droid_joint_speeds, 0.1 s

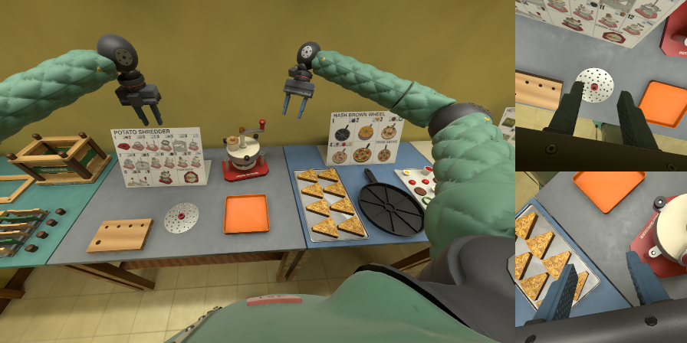R joints 78 55 -70 96 -66 103 -93, 743 -315 371, -37 33 -87, 66 75 0, 55. L joints 84 46 -73 105 -91 103 -130, 773 217 395, 0 0 -100, -14 -99 0, 38. Torso joints 781. Base. Head -14 47. Camera 143 -20 739, 65 -16 -74, -24 -97 0

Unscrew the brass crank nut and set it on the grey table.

[-0.49, 0.02, 0.23, -0.40, 0.74, -1.02, 0.79, 0.50, 0.01, -0.41, -0.06, -0.13, -0.09, 0.01, 0.05, 0.65, 0.006, 0.000, 0.000, 0.00, 0.00, 0.00]
